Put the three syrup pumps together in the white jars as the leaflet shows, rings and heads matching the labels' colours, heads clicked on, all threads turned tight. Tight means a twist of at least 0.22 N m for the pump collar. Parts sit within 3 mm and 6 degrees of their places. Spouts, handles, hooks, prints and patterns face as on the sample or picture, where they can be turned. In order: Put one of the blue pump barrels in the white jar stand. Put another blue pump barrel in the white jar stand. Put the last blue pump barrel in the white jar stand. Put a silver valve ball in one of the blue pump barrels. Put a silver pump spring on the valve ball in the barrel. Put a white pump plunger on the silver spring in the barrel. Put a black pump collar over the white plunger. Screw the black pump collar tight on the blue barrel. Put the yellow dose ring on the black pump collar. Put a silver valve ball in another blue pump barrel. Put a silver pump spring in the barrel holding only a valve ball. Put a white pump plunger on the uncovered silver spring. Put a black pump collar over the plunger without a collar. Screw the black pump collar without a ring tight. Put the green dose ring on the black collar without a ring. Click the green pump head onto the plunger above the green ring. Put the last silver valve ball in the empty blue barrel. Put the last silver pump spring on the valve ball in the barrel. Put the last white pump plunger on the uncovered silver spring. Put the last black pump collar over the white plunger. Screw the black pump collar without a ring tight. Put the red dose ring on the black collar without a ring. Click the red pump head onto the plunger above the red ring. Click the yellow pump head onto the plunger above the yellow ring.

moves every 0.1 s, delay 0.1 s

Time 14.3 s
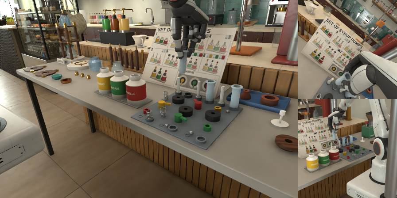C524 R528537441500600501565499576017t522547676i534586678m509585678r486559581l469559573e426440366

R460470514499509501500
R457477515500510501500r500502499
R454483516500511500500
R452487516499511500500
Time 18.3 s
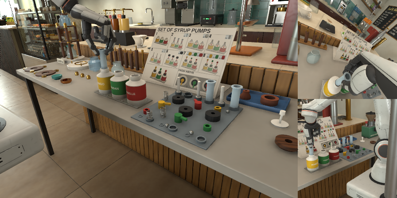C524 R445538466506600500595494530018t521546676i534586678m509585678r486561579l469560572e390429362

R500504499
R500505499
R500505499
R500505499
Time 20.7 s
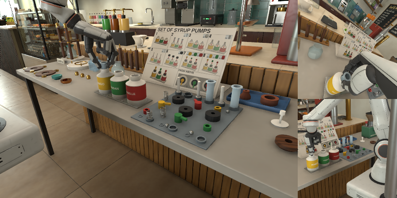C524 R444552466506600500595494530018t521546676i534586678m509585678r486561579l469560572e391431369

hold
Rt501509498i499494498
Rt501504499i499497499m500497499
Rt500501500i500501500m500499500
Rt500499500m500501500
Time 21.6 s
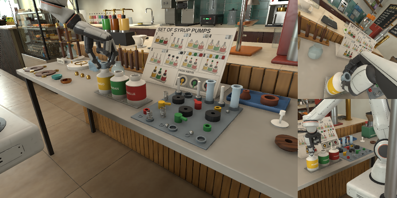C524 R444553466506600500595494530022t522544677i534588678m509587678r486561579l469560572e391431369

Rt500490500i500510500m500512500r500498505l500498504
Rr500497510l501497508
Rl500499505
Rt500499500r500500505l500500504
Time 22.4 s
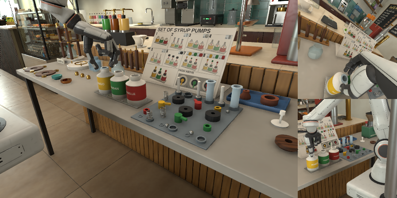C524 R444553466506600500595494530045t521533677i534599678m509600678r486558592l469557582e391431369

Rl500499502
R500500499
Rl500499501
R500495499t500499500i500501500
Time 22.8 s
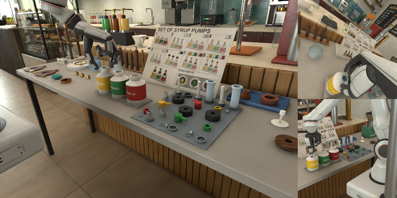C524 R444553466506600500595494530045t521533677i534599678m509600678r486557594l469556584e392431369

R500485499
R500478499
R502477498
R510481494
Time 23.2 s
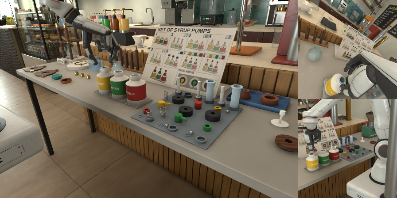C524 R444548467506600500595494530046t521532677i534600678m509600678r486557594l469555585e391430366

R523486487
R535493481
R543496477
R547498475
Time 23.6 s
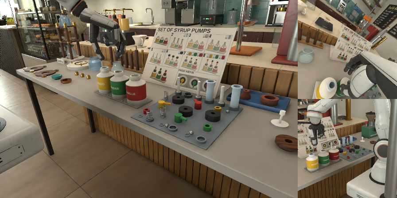C524 R456542461505600500595495531047t521532677i534600678m509600678r486557594l469555585e391429361

R547499475500500500500
R548500475
R548501475500501500500
R547502475
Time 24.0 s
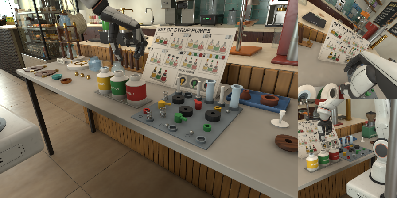C524 R475542453504600500595496531047t521532677i534600678m509600678r486557594l469555585e395429360

R548502474500500500500
R547502475
R548503475
R548503475500501499500
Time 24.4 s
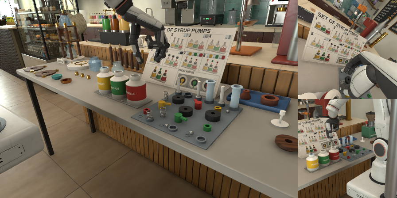C524 R498543442502600500595498531047t521532677i534600678m509600678r486557594l469555585e401431362

R548504474500501500500
R547504475500500500500
R547504475
R547505475500500499500
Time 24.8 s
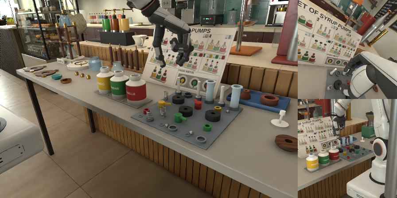C524 R517545433501600500595499531047t521532677i534600678m509600678r486557594l469555585e412434364

R547506475500501500500
R547506475
R546506475
R547507475500500499500
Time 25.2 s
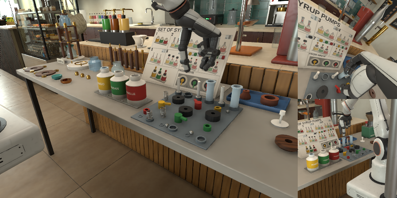C524 R540548422499600499595501530047t521532677i534600678m509600678r486557594l469555585e425439365

R547508476
R545510477
R541511478
R534512481
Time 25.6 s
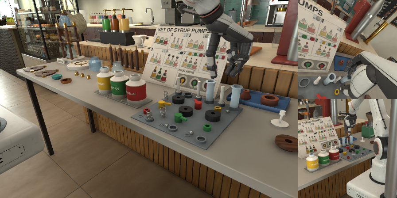C524 R561552412499600499595501531047t521532677i534600678m509600678r486557594l469555585e439448365

R523511488
R511508495
R503503499
hold
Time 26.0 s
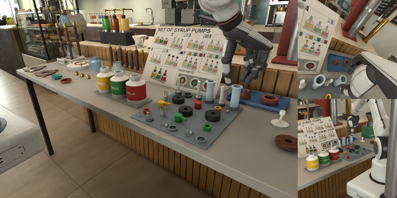C524 R570556408499600500595501531047t521532677i534600678m509600678r486557594l469555585e448456364

hold
R498500501500500500500
hold
R499499500
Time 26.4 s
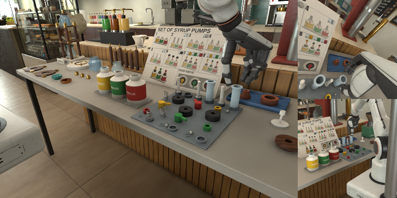C524 R570557408500600500595500530047t521532677i534600678m509600678r486557594l469555585e448456364

R499503500
R498511500501500500500
R498517500
R499517499
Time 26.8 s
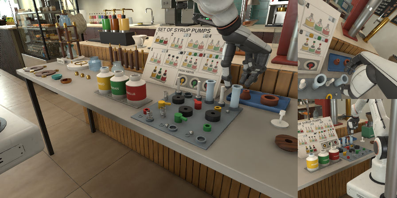C524 R570560408499600500595500531047t521532677i534600678m509600678r486557594l469555585e448456365

R499512499
hold
R499500500
hold
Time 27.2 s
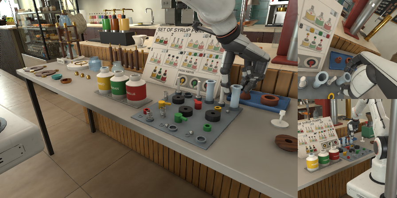C524 R570565408499600500595500531047t521532677i534600678m509600678r486557594l469555585e450458365

Rt500505500i500495500m500494500
hold
Rt500505500i500495500m500494500
Rt500504500i500495500m500494500
Rt500504500i500495500m500494500
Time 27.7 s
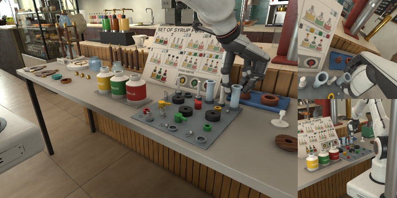C524 R570565408500600500595500530036t522537677i534595678m509594678r486557594l469555585e450458365

Rt500504500i500495500m500494500
Rt500504500i500495500m500494500
Rt500504500i500495500m500494500
Rt500505500i500494500m500494499
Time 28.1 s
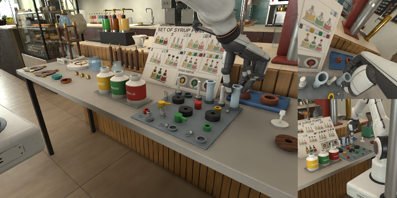C524 R570565408500600500595500530025t522542677i534589678m509587679r486557594l469555585e450458365

Rt499499500i500494500m500499499
Rt500504499i500498499m500497498
Rt500510497i499497498m500495498r500501497l501501498
Rt501514496i499497498m500494498r500500496l501501496
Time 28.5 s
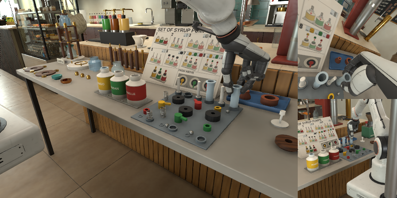C524 R570565408500600500595500530021t521541677i534584678m509584678r486557594l469555585e450458365

Rt501512497r500500496
R499494500t501510498i499495499m499493498r500500496l501501496
R499486500r500500496l501501497
R499478500r500500496l501501497
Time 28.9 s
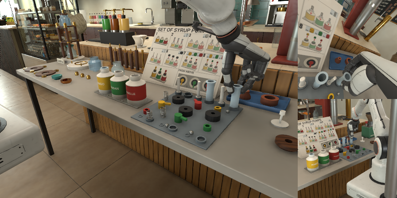C524 R570565408500600500595500530019t522545676i534585678m509584678r486557590l470556581e450458365

R498472500r500501496l500501497
R495464501
R489456504500501500500i499495498r499501496l500501497
R481453508t501511497m500494497r499501496l500501497
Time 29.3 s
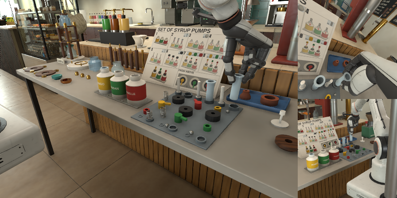C524 R570553408500600501595500530018t522544676i534585678m508583679r487558584l470558576e446454364

R473455511499501501500t501512497i499494498m500493497l500501497
R466461514499502501500t501514496i499493498r500502498l500501498
R460466517500503500500m500492496
R456473518500503501500t501514496i498493498r500502499
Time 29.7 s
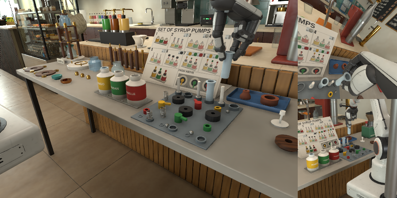C524 R559534413500600500596500528018t522545676i534585678m509583678r486559580l469559573e434444363

R454479520499503501500r499502499
R451484521499503501500
R450489521500503501500
R450492521500503501500
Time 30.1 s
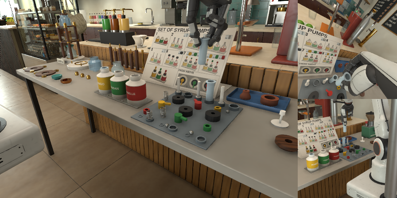C524 R540524420501600500597499523018t522545676i533585678m509583678r486561579l469560572e418435362

R450495522499503502500
R450497522499503502500
R450500521500503501500
R449502521500503501500
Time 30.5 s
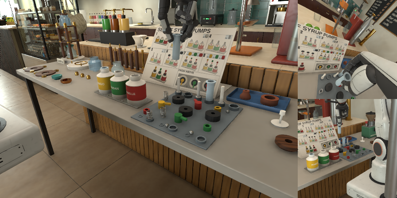C524 R521522428501600500598499519018t522545676i533585678m509583678r485561579l469560572e405431359

R449504522500503502500
R449506522500503502500
R450508521500503501500
R450510521
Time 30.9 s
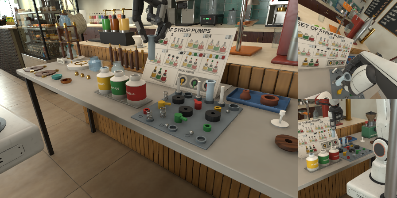C524 R499523436501600500599499514018t522545676i533585678m509583678r485561579l469560572e395429356

R451512521500501502500
R453514520500501502500
R456516519
R464517515
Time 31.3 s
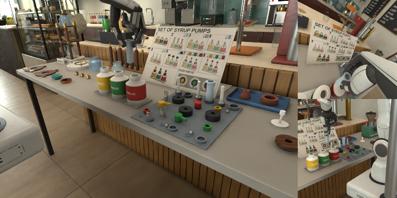C524 R475528446501600500599499510018t522545676i533585678m509583678r485561579l469560572e391428354

R476516510500500502500
R487512505
hold
Rt500511497m500494498
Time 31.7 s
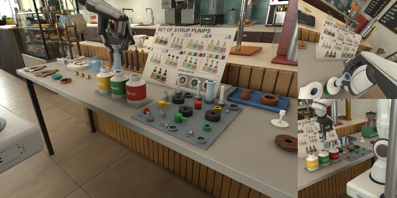C524 R463534450501600500600499510018t522545676i533585678m509583678r485561579l469560572e391429356

R500499499t500509498i499495498m500495498
hold
R500500499
R499502499500500499500
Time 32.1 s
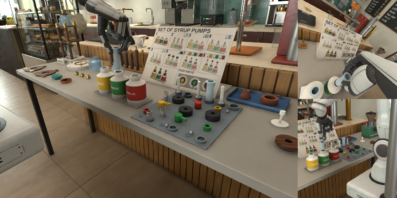C524 R463534450500600500600500510018t522544676i533585678m509583678r485561579l469560572e391429356

R499503499500500498500
R499502499500500498500
R499501499500500498500
R499502499500500498500
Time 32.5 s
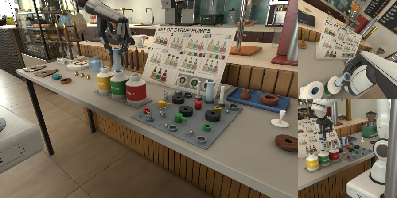C524 R463535450502600500599498510018t522544676i533585678m509583678r485561579l469560572e391429356

R499502499500500498500
R500503499
R500504499
R500505499
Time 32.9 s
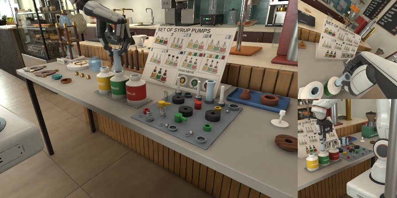C524 R463536450505600500599495510018t522544676i533585678m509583678r485561579l469560572e391429356

R500504499
R500504499
R500505499
R500505499
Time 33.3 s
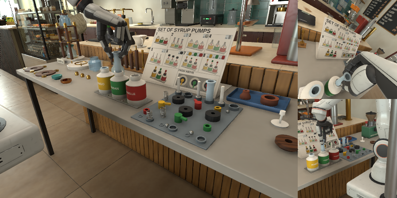C524 R463539450505600500599495510018t522544676i533585678m509583678r485561579l469560572e391429357

R500505499
R500505499
R500505499
R500504499
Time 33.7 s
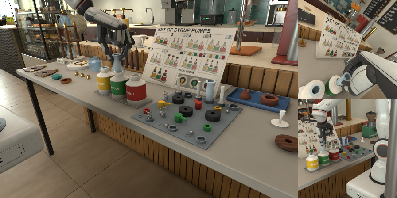C524 R463542450505600500599495510018t522544676i533585678m509583678r485561579l469560572e392429359

R500504499
R500505499
R500505499
R500504499
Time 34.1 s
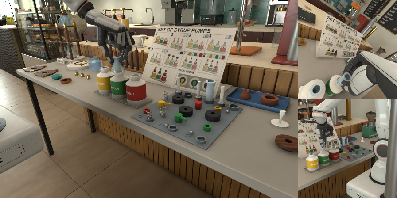C524 R463544450505600500599495510018t522544676i533585678m509583678r485561579l469560572e392429360

R499504499
R499505499
R500505499
R500505499
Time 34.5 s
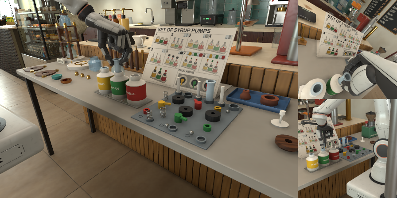C524 R463546450505600500599495510018t522544676i533585678m509583678r485561579l469560572e393429361

R500505499
R500505499
R500505499
R500504500
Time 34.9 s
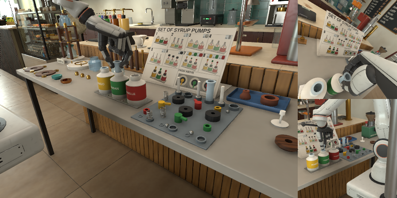C524 R463549450505600500599495510018t522544676i533585678m509583678r485561579l469560572e393430362

R500504500
R500504499
R500505499
R500504499
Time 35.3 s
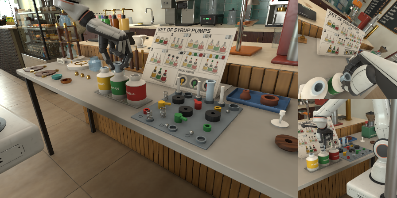C524 R463551450505600500599495510018t522544676i533585678m509583678r485561579l469560572e394430363

R500503499
hold
hold
Rt500508498i500497499m500496498
Rt500503500i500499500m500499500
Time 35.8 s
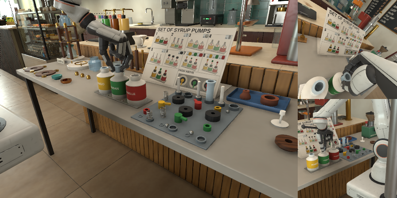C524 R463552450505600500599495510018t522544676i533585677m509583678r485561579l469560572e394430364

R500500499t500499500i500501500m500501500
Rt500499500m500501500
Rt500498500i500502500m500502500
Rt500498500i500503500m500503500
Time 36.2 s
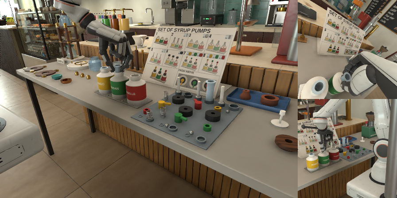C524 R463553450505600500599495510021t522542677i534586678m509584678r485561579l469560572e394430364

Rt500495500i500506500m500508500r500499502l500499502
Rt500490500i500511500m500518500l500500504
Rm500518500r500497508l500498505
Rt500495500m500508500r500498505l501497508
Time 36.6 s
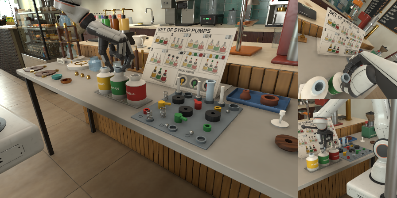C524 R463553450505600500599495510031t521538677i534591678m509590678r486560581l469559573e394430364

Rt500501500i500502500m500499500r501496506l501498505
Rt500501500r500498505
Rt500501500m500498500l501500502
Rr500500503
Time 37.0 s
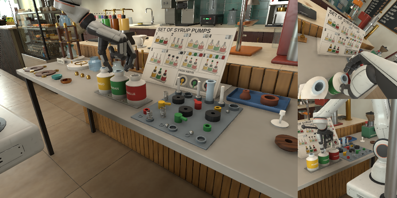C524 R463553450505600500599495510045t521533677i534599678m509601678r486556589l469557581e394430364

R500500499r500501502l500500502
Rr500501502l500499502
Rr500501502
Rl501499501
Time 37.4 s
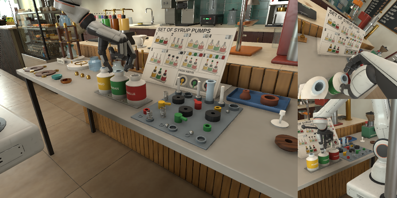C524 R463553450505600500599495510045t521533677i534599678m509600678r486557593l469556584e394430364

R499498499t500499500i500501500m500501500
R500490500
R500481500i500501500
R502476499
R506477497
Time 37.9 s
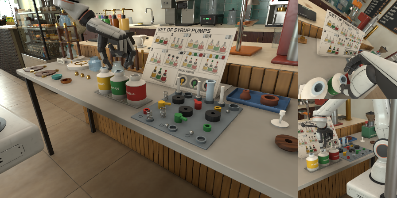C524 R463549450505600500599495510047t521532677i534600678m509601678r486557594l470555585e393430362

R519484492
R532490489500499500500
R543495485500498500500
R549499483500497500500
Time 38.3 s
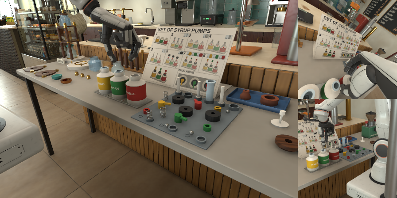C524 R471542448504600500599496510047t521532677i534600678m509601678r486557594l470555585e393429359

R552501482500497500500
R551503481500497500500
R551504481501496500500
R551505482501495500500
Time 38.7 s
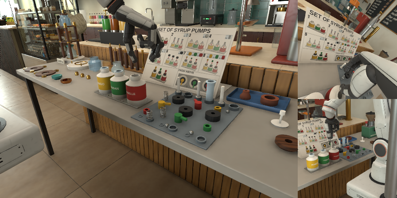C524 R493542442502600500599498516047t521532677i534600678m509601678r486557594l470555585e400430362

R551505482500495500500
R551506482500495499500
R551507482500495499500
R550509482500496500500
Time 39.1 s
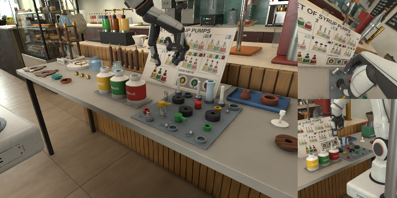C524 R516545435500600500597500523047t521532677i534600678m509601678r486557594l470555585e411434365

R551510482500497499500
R551511482501497499500
R547513483501498499500
R542515484500499499500
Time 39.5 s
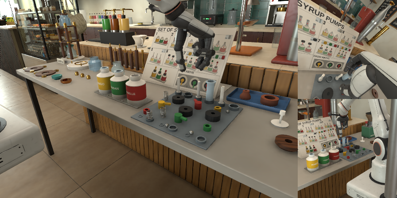C524 R538549428499600500596501529047t521532677i534600678m509601678r486557594l470555585e427441368

R531515488
R518512493
R507507497
hold
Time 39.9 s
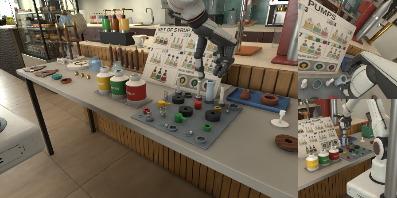C524 R551555424498600499595502531047t521532677i534600678m509601678r486557594l470555585e437448369

hold
hold
hold
hold
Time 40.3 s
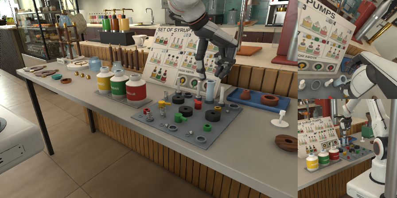C524 R553556424500600500595501530047t521532677i534600678m509601678r486557594l470555585e438448369

hold
R498499501
hold
hold
hold
